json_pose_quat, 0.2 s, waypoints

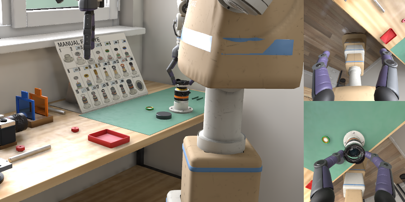R 28 -674 120, 0 0 -100, -100 -1 0, 49, tips 0 -33 146, 0 32 146. L 347 -13 351, 0 0 -100, 0 -100 0, 126, tips 0 75 146, 0 -74 147. Base. Camera 260 1179 546, -6 -96 -26, -100 5 3
{"right": {"position": [0.028, -0.674, 0.120], "rotation": [0.001, -0.711, 0.703, 0.002], "gripper": 0.049, "thumb": [0.000, -0.033, 0.146], "index": [0.000, 0.032, 0.146]}, "left": {"position": [0.347, -0.013, 0.351], "rotation": [0.000, -1.000, 0.000, 0.001], "gripper": 0.126, "thumb": [0.000, 0.075, 0.146], "index": [0.000, -0.074, 0.147]}, "base": [0.000, 0.000, 0.000]}

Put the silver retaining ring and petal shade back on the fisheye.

{"right": {"position": [0.029, -0.673, 0.113], "rotation": [0.000, -0.706, 0.708, 0.001], "gripper": 0.035, "thumb": [0.000, -0.010, 0.140], "index": [0.000, 0.000, 0.135]}, "left": {"position": [0.347, -0.013, 0.352], "rotation": [0.000, -1.000, 0.000, 0.000]}, "base": [0.001, 0.000, 0.001]}
